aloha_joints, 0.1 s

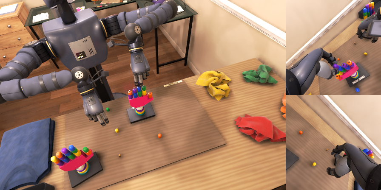R joints 101 30 -99 116 57 -83 94, 526 -60 177, 5 0 -100, 100 -7 5, 47, tips 15 16 124, 24 78 125, 6 77 125, -10 40 66, -21 39 60. L joints 111 56 -94 123 76 -69 56, 499 155 268, 5 -5 -100, -96 29 -6, 11, tips 14 -32 124, 23 -58 125, 6 -58 126, -10 -43 56, -22 -41 51. Torso joints 631. Base. Camera 995 -27 811, -59 23 -77, 48 87 -10
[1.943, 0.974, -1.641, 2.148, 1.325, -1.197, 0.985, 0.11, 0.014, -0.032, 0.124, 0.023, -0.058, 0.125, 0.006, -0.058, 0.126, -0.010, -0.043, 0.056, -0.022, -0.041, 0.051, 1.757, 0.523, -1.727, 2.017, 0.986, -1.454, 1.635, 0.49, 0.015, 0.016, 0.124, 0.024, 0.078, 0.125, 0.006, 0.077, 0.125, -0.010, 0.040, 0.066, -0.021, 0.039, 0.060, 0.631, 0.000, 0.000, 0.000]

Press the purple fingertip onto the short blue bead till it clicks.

[1.931, 0.979, -1.646, 2.158, 1.308, -1.189, 0.992, 0.00, 0.015, -0.044, 0.121, 0.022, -0.052, 0.123, 0.006, -0.051, 0.122, -0.010, -0.043, 0.056, -0.021, -0.041, 0.051, 1.757, 0.522, -1.727, 2.017, 0.986, -1.455, 1.635, 0.49, 0.015, 0.016, 0.124, 0.024, 0.078, 0.125, 0.006, 0.078, 0.125, -0.010, 0.040, 0.066, -0.021, 0.039, 0.060, 0.631, 0.000, 0.000, 0.000]
